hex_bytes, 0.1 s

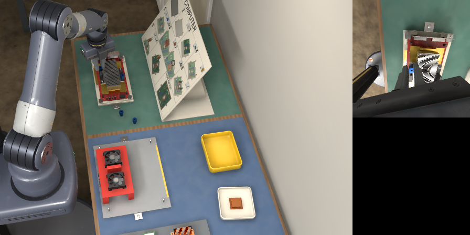R -200 1390 1257, 0 100 0, 84 0 54, 14. Base. Camera 2269, 5 80 60, 100 -6 0

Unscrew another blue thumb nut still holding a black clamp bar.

8047F38007F181552EE9E800800800
